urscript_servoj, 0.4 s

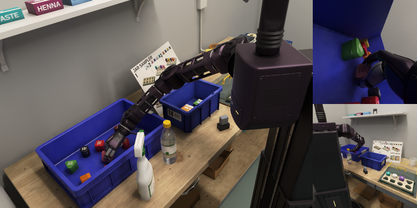R joints 55 36 -96 53 6 21 31, 605 -171 32, 53 7 -84, 33 90 28, 42, tips 12 12 104, 19 66 105, 5 65 105, -8 34 49, -18 33 44. Torso joints 867. Base. Camera 342 633 846, 3 -82 -57, -100 2 -9
servoj([0.9676, 0.6303, -1.6739, 0.9195, 0.0993, 0.3593, 0.5447])
rq_move(123)
set_thumb([0.012, 0.012, 0.104])
set_index([0.019, 0.066, 0.105])
set_middle([0.005, 0.065, 0.105])
set_ring([-0.008, 0.034, 0.049])
set_little([-0.018, 0.033, 0.044])
set_torso([0.867])
set_base([0.000, 0.000, 0.0000])

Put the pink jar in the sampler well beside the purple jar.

servoj([1.1603, 0.6390, -1.9413, 1.0674, 0.2539, 0.1155, 0.9330])
rq_move(169)
set_thumb([0.013, 0.031, 0.101])
set_index([0.019, 0.057, 0.104])
set_middle([0.005, 0.056, 0.103])
set_ring([-0.008, 0.035, 0.048])
set_little([-0.018, 0.034, 0.043])
